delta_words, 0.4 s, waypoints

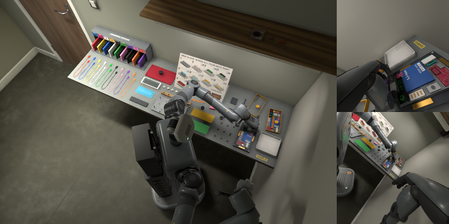R 235 1124 159, 1 97 -24, 50 21 84, 96, tips 17 -13 122, 29 106 123, 6 107 125, -18 107 121. L 441 1475 635, -1 100 0, -95 -1 31, 13, tips 17 -25 107, 26 -65 108, 6 -44 66, -13 -41 59. Base. Camera 2304, -7 88 47, 100 8 0

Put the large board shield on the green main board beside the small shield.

R right 0 tipaway 0t500500500i500500500r500500500 L up 10 near 1 cw 3 open 2t500501500i500498501m500500500r500500500 B500500500
